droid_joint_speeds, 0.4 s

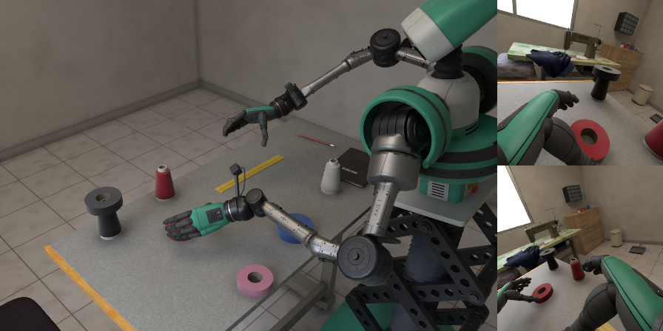R joints 106 10 -121 78 -116 -9 -84, 543 204 934, -25 78 -57, 89 42 18, 96, tips 15 -17 120, 21 110 121, 4 111 123, -12 112 119, -28 110 99. L joints -17 43 10 113 -19 -52 131, 489 495 814, 79 1 -61, -12 -98 -17, 96, tips 15 16 121, 21 -109 122, 4 -110 124, -13 -110 120, -27 -106 101. Torso joints 222. Camera -307 1108 1615, 57 -62 -53, -73 -68 1

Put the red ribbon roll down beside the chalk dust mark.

[0.00, 0.01, 0.01, 0.01, 0.00, 0.01, -0.01, 0.00, 0.000, 0.000, 0.000, 0.000, 0.000, 0.000, 0.000, 0.000, 0.000, 0.000, 0.000, 0.000, 0.000, 0.000, 0.000, 0.31, -0.09, -0.24, -0.32, -0.15, 0.10, 0.05, 0.00, 0.000, -0.006, 0.002, 0.000, 0.005, 0.002, 0.000, 0.005, 0.003, 0.000, 0.004, 0.003, -0.001, 0.010, 0.008, -0.001]
